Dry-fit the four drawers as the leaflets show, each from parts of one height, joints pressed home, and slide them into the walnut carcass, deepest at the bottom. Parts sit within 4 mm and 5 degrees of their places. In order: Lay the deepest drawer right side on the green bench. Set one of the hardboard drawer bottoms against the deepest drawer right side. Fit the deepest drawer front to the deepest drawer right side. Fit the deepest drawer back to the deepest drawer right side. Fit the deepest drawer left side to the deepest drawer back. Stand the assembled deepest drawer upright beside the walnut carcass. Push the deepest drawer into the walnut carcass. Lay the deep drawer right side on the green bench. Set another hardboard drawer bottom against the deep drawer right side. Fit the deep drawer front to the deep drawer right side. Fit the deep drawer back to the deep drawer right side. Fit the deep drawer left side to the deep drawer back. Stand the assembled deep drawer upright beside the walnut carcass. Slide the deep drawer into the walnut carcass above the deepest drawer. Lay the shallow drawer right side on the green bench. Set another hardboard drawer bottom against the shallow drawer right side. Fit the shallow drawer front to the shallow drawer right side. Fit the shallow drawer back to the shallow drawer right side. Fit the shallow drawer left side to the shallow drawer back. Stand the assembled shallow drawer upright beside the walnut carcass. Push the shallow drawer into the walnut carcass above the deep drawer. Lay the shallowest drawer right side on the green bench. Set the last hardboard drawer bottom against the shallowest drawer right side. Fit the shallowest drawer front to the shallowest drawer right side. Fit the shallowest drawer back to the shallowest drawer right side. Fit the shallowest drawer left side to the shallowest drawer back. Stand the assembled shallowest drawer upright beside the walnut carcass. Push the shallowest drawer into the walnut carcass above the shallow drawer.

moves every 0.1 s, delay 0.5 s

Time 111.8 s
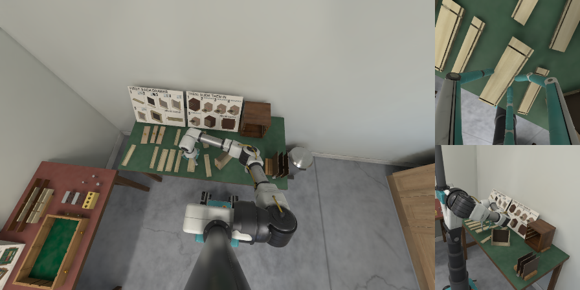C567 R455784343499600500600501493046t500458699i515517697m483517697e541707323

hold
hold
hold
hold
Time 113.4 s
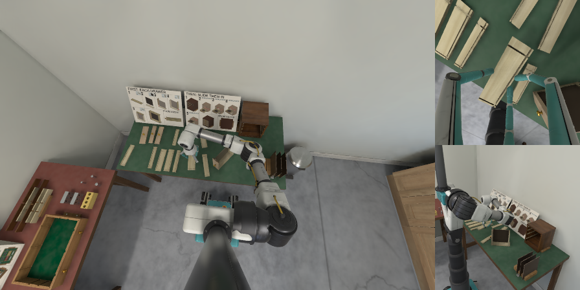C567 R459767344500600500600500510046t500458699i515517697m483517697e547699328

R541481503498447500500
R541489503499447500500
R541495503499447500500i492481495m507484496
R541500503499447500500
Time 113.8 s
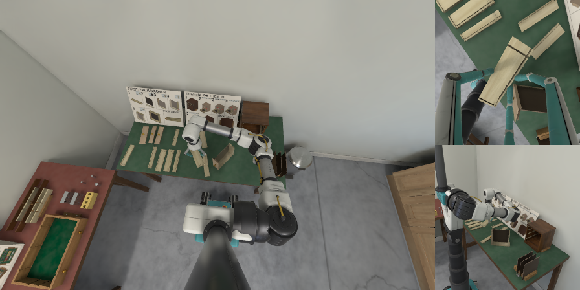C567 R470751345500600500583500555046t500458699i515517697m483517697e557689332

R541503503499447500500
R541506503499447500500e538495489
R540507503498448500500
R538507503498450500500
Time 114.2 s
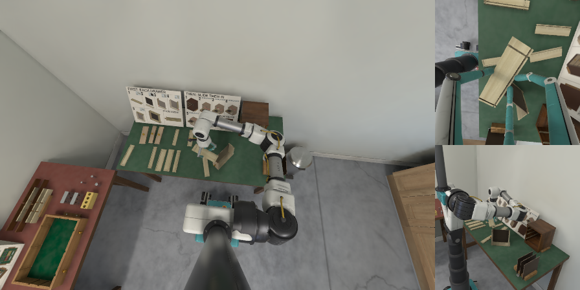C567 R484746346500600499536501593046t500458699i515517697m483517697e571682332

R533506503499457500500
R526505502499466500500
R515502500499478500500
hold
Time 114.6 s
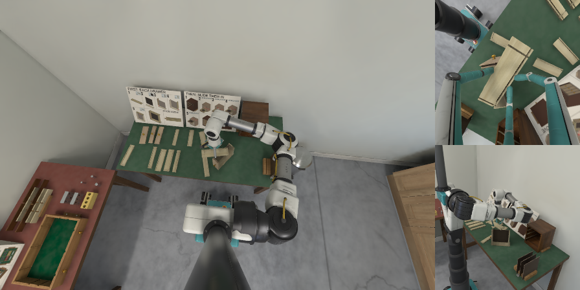C567 R498748347500600498475502597046t500457699i515516697m483516697e584679329

hold
hold
hold
R498505500500501501500
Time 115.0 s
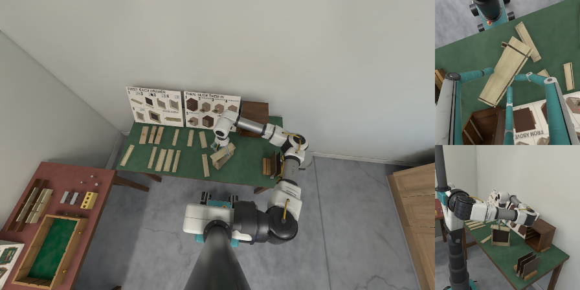C567 R508750349501600497437503577046t500457699i515516697m483516697e592678325

R496511500
R496516500500501501500
R497514499
R498510499
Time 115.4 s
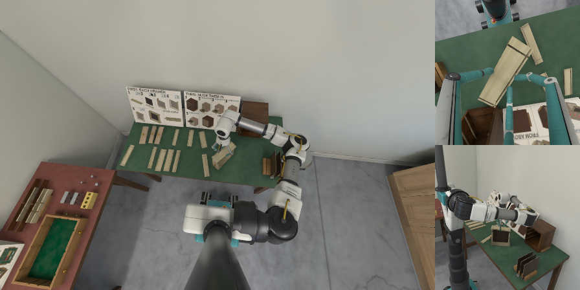C567 R508750348501600497434503575046t500457699i515516697m483516697e592678325

hold
hold
hold
Rt500513498i496492498m503492498
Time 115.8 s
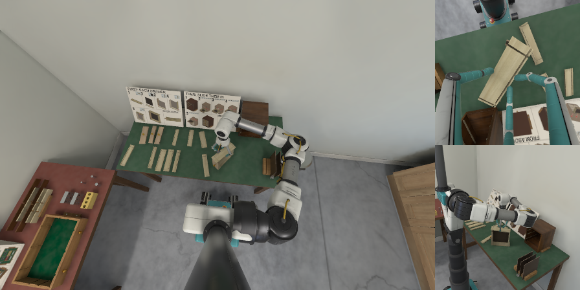C567 R507754349500600497435503576046t500457699i515516697m483516697e592680325

Rt500501500i500500501m500500501
Rt500499500i501500500m499500500
Rt500499500i502500500m499500500
Rt500499500i502500500m498500500
R499499499t500498500i503501500m497501500
Rt500492500i516505501m484506501
Rt500491500i522507502m480507502
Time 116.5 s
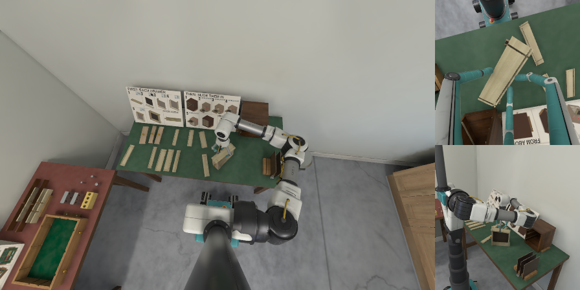C567 R507756349500600497435503576050t500455699i516518697m482518697e592681325

Rt500495500i518505502m484504502
Rt500501500i509501501
Rt500504500
Rt500504500m499500500
R499494499t500504500i501500500m499500500
R499486499500500501500t500504500
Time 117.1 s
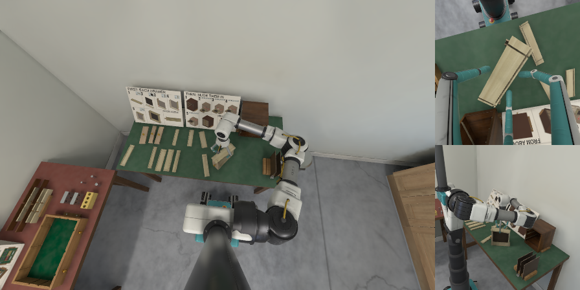C567 R507756349500600497435503576080t500446699i535524699m464524699e592681325

R499477499
R499471499
R499474498
R499483499
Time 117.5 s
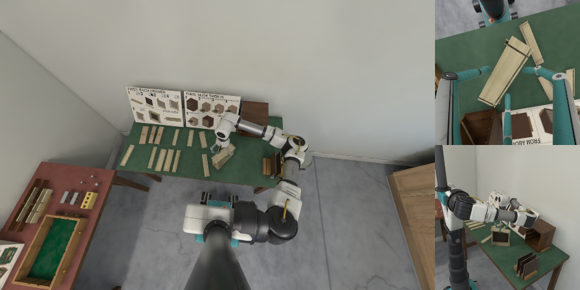C567 R507755349500600497435503576082t500451699i540523699m460523699e592680325

hold
hold
hold
hold
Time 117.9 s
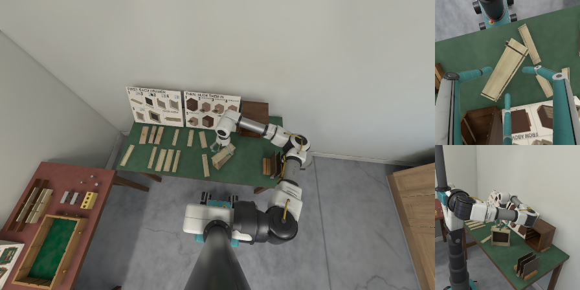C567 R507747349499600497435502576080t500453699i540523699m460523699e593677325

R497499498
R495500497499501501500
R491501494498502503500e501510497
R487502492497503505500e501514496
R483503489496504507500e501519494
R478502486495504509500e501521493
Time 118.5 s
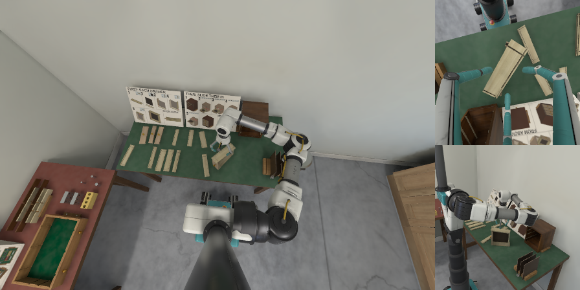C567 R507746349499600497435502576080t500453699i540523699m460523699e593676325

R474502483494506511500e501526491
R470501481492507514500e501531488
R468500479491509515500e500534486
R466498478489510517500e500537483
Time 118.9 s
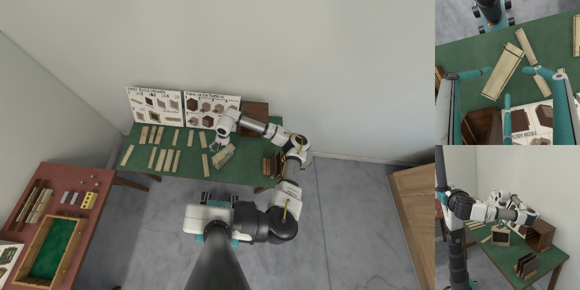C567 R504746347495600494437501577080t500453699i540523699m460523699e592680325

R464496478488511518500e499539481
R464494478486513519500e499542477
R465491479485515520500e499545473
R467488481483517521500e498547469
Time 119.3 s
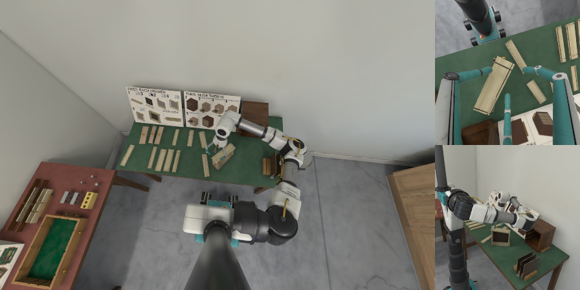C567 R495747341481597487442499582080t500453699i540523699m460523699e592689322

R469485484482518521500e498548465
R473483488480519521500e497547460
R477482492479521521500e496547456
R483481496478522522500e496546451
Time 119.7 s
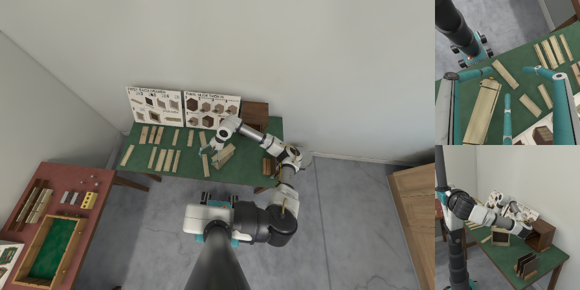C567 R482745333459589478454501589080t500453699i540523699m460523699e591703315

R488482499477523522500e496545447
R493482501476523522500e494542443
R496483502476522522500e491540440
R499485503476521522500e488537438
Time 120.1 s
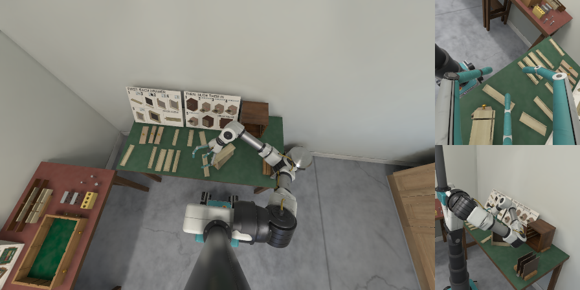C567 R470739328434570472472512595080t500453699i540523699m460523699e589719303

R504487504476521522500e486534435
R509490505476521521500e484530433
R515494507476522520500e483526431
R521498509477522519500e483521430
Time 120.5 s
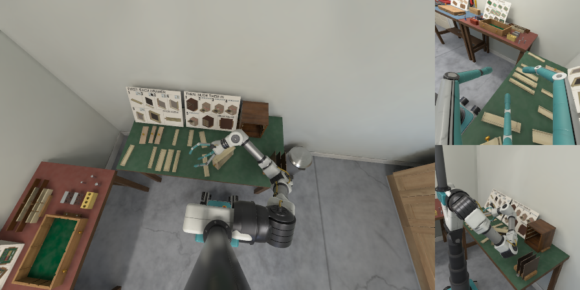C567 R465731328413543477492534594080t500453699i540523699m460523699e587733285

R528504510477522518500e484515429
R533509510477523517500e484510429
R538514508477523516500e484506430
R541519506477522514500e484502432
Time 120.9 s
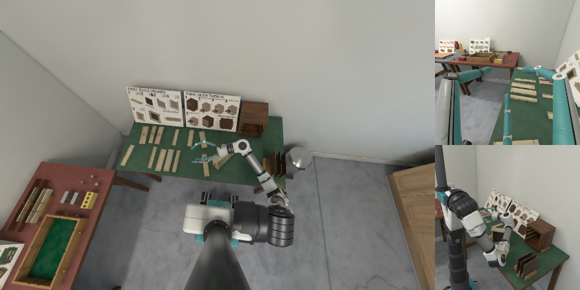C566 R466725331401515491502558581080t500453699i540523699m460523699e582744263

R544522504478521513500e484497435
R545525501479521511500e485493438
R546527498480520510500
R545528494482519509500
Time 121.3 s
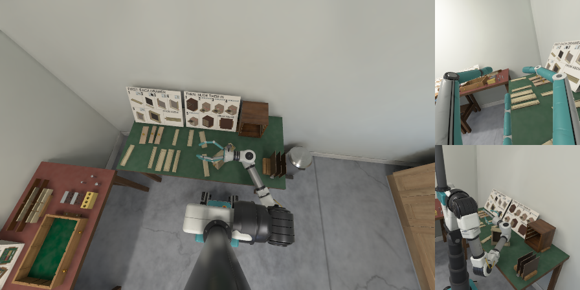C566 R476725337401495516506579561080t500453699i540523699m460523699e577748240

R544528492483518508500
R542528490484517506500
R539526488485515505500
R536524487487513504500
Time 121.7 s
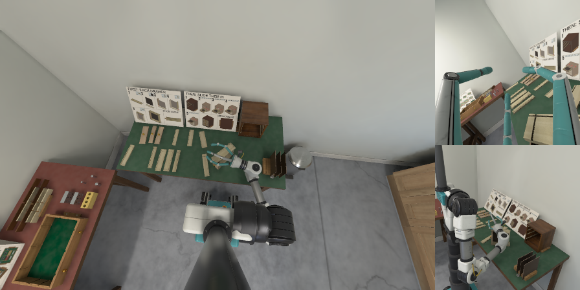C566 R492732340410489542505593537080t500453699i540523699m460523699e572747220

R532521487489512504500
R528518488491510503500
R523515489492509502500
R518512491494507501500
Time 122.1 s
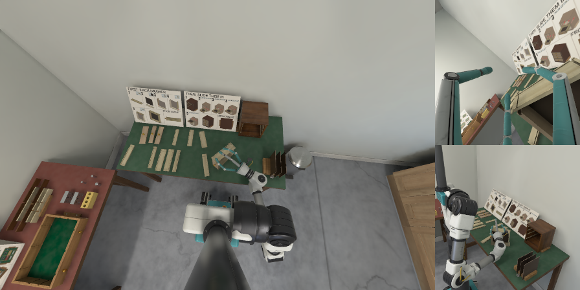C566 R508742339422492562502599516080t500453699i540523699m460523699e569742204

R512509494496505501500
R506505497
R502502499
R500500500499501500500
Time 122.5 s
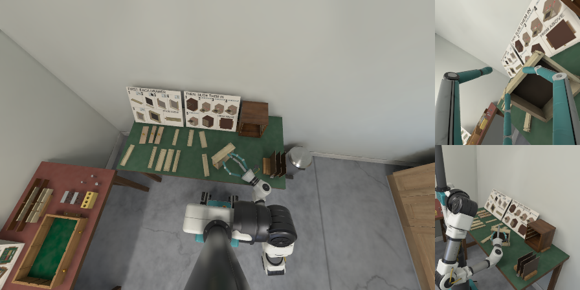C566 R520750336431497572499600503080t500453699i540523699m460523699e566737195

hold
hold
hold
hold
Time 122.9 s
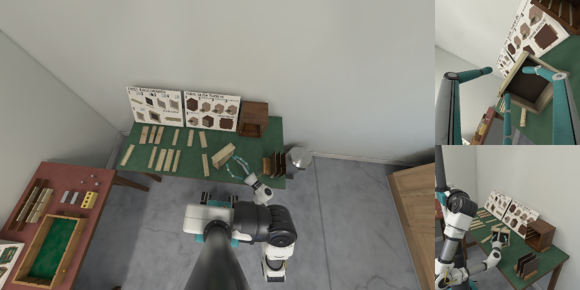C566 R524753334435500576498600499080t500453699i540523699m460523699e565736192

hold
hold
hold
Rt500504500i497498500m503498500
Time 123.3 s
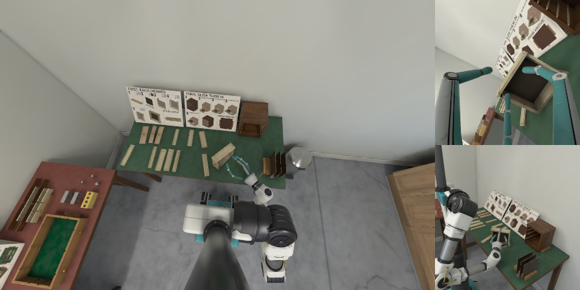C566 R524753334435500576498600498080t500453699i540523699m460523699e565736191

Rt500509500i492495500m508495500
Rt500512500i490494500m510494500
Rt500512500i490494500m510494500
Rt500512500i490494500m510494500
Rt500512500i490494500m510494500
Rt500501500i498499500m502499500
Rt500507499i491495498m509495498
Rt500503500i497499500m502498500
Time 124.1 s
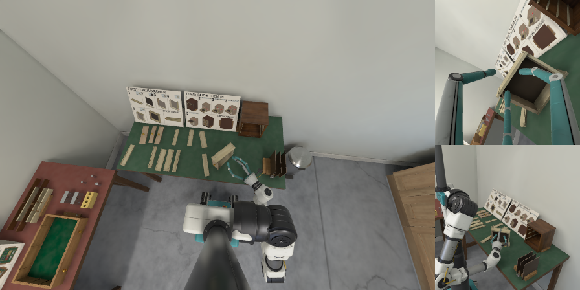C566 R524753334435500576498600498055t500467699i530517699m470517699e565736191

Ri497498501m503498501
Rt500505499i493496499m507496499
Rt500500501i500500501m500501500
Ri502501500m498501500
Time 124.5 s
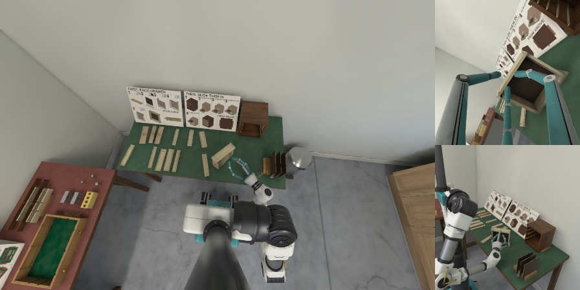C566 R524753334435500576498600498036t500476699i521512699m479512699e565736191

Rt500497501
hold
hold
R498501502
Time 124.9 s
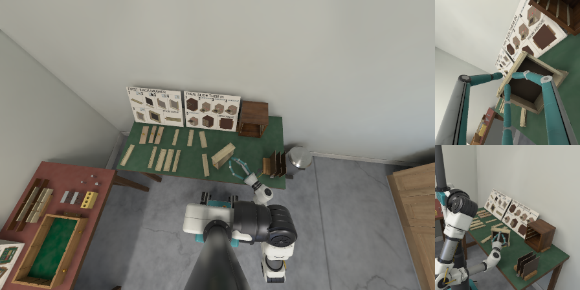C566 R524753334435500576498600498022t500482699i515508699m486508698e565736191

R493504508
R488508514500499500500
R485510518
R484510519
R484508518499500500500
R484505517
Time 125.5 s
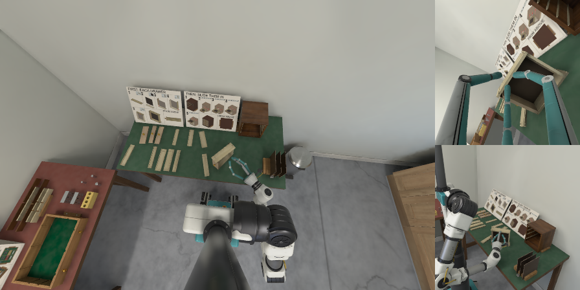C566 R524753335435500576498600498029t500479700i518510699m482510699e565736192

R485502516
R486500516
R486500516
R487500514
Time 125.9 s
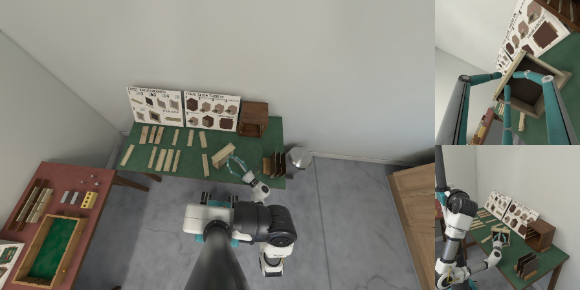C566 R520757340435500576498600498029t500479700i518510699m482510699e563740198

hold
R496499504
hold
hold
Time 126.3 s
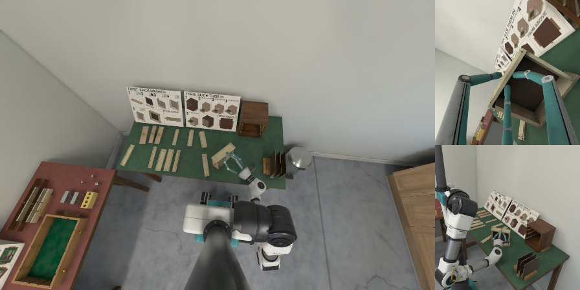C566 R515758346435500576498600498029t500479700i518510699m482510699e562743203

hold
Rt500502499i499500500
Rt500506499i496498500m503498500
Rt500505500
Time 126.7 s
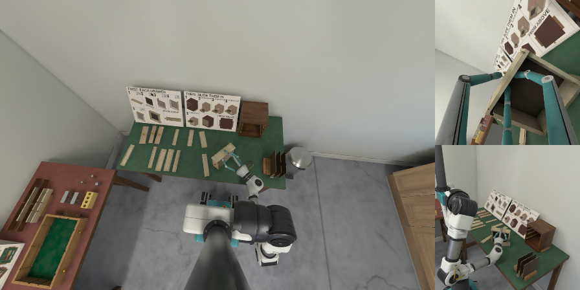C566 R513758349435500576498600498029t500479700i518510699m482510699e561744205

Rt500504500i496498500m503498500
Rt500504500i496498500m503498500
Rt500504500i496498500m503498500
Rt500504500i496498500m503498500
Rt500499500i496498500m503498500
Ri496497500m504498500
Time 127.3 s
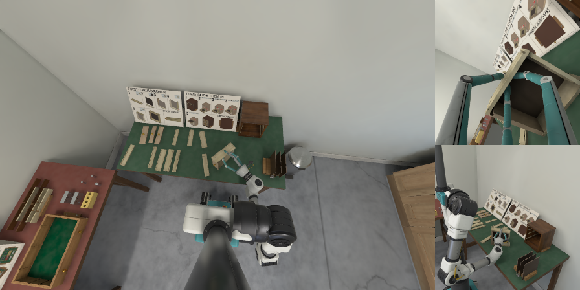C566 R513758349435500576498600498021t500484699i515509699m485508699e561744205

Ri496497500m504498500
Ri496497500m504498500
Ri496497500m504498500
Ri495496500m504497500
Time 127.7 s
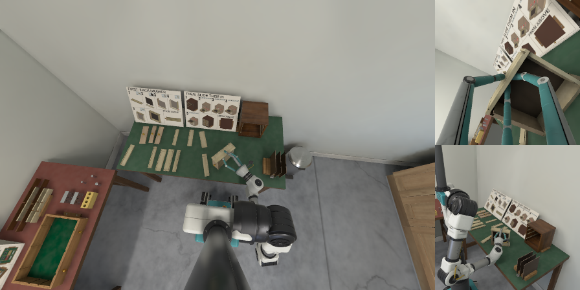C566 R513758349435500576498600498013t500487700i510507700m488507699e561744205

Rm504497500
Rt500502499i496497498m503498499
Rt500518493i478487488m521488489
Rt500532485i461477474m538478476
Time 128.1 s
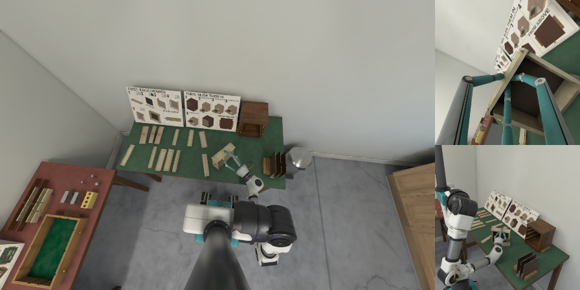C566 R513758349435500576498600498008t500485700i506504700m492505700e561744205

Rt500540480i453472465m546473467
hold
R500494498t500537482
R501488496
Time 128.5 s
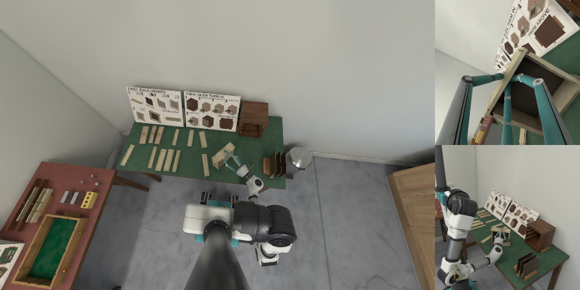C566 R513758349435500576498600498004t500486699i503503700m495503699e561744205

R509486487
R518490477
R526495468500500501500
R529498464498500502500
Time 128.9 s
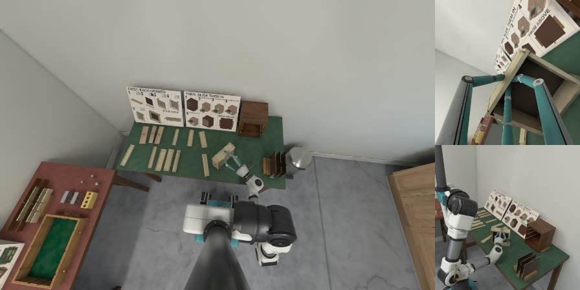C566 R513757348435500576498600498001t500488697i502503699m496503699e561744205

R524498470490500512500
R516498481479499524500
R508499492470499534500
R503500498465498540500
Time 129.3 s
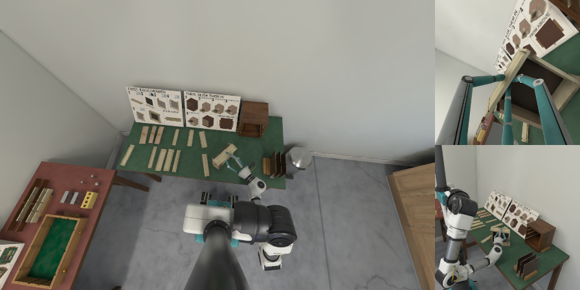C566 R518754342435501576498600497001t500488697i502503699m496504699e565740199

R500499500464499542500
R499499500463499542500
R498499500463499541500
R499499501462498541500
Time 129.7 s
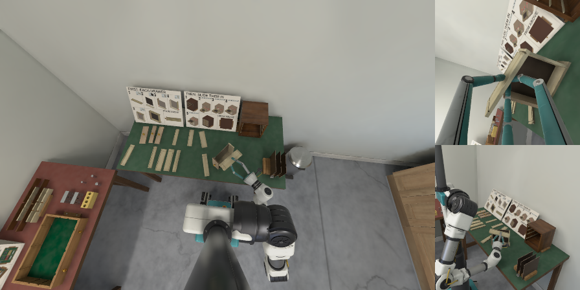C566 R525754334434501575476595478001t500489697i502503699m496504699e571735192

R500499501462498541500
R500499501461498540500
R499499500461499540500
R499499500461499540500
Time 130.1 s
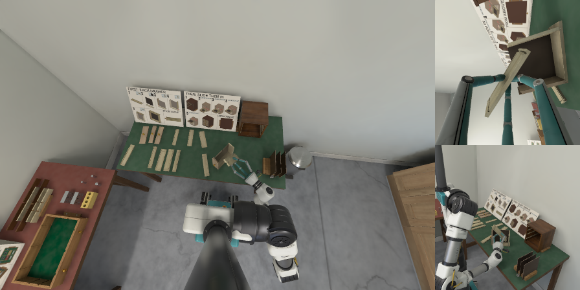C566 R524754334433500574439555444001t500489697i502503699m496503699e582732194

R499499500461499540500
R499499501461498540500
R499499501460498539500
R499499501460498539500
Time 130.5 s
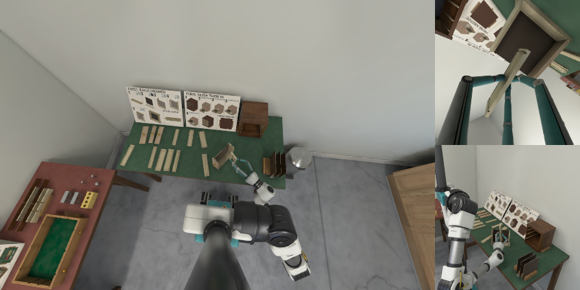C566 R524753334431500572428493431001t500488697i502503699m496503699e593729198

R499499500460499539500
R499499501460499539500
R493500506466499533500
R484499514474499525500
